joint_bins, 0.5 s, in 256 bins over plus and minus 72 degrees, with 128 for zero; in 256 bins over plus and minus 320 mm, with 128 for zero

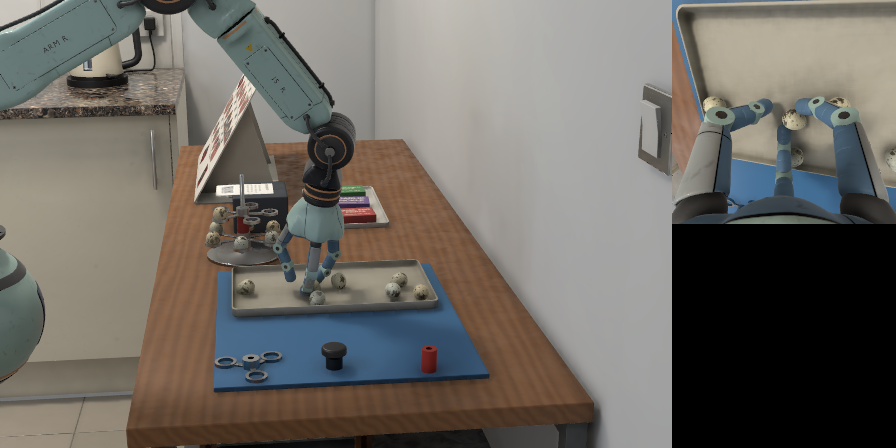R joints 24 47 89 19 48 20, 477 -167 35, -7 24 -97, 53 -82 -24, 31, tips 0 -23 147, 20 12 147, -21 12 147. Torso joints 290. Base. Camera -391 -1524 637, 54 79 -30, 82 -57 -1

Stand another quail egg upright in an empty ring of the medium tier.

128 128 128 128 128 128 20 128 130 128 126 127 128 130 127 128 128 128 128 128
